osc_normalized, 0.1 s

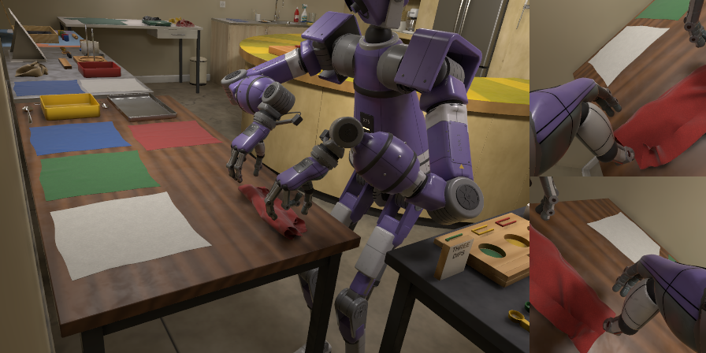R 412 -72 937, -1 0 -100, 100 9 -1, 46, tips 15 16 125, 24 78 126, 6 77 125, -10 40 66. L 438 145 938, 0 0 -100, -96 28 -1, 62, tips 15 -8 124, 24 -85 125, 6 -85 125, -10 -40 66. Base. Camera 1011 788 1409, -55 -72 -41, -81 58 8

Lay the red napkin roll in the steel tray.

[0.004, -0.004, -0.041, 0.001, 0.003, -0.074, 0.04, 0.000, 0.000, 0.000, 0.000, 0.000, 0.000, 0.000, 0.000, 0.000, 0.000, 0.000, 0.000, 0.005, 0.002, -0.044, 0.005, -0.001, 0.054, -0.30, 0.000, 0.000, 0.000, 0.000, 0.000, 0.000, 0.000, 0.000, 0.000, 0.000, 0.000, 0.000, 0.000, 0.000, 0.000]
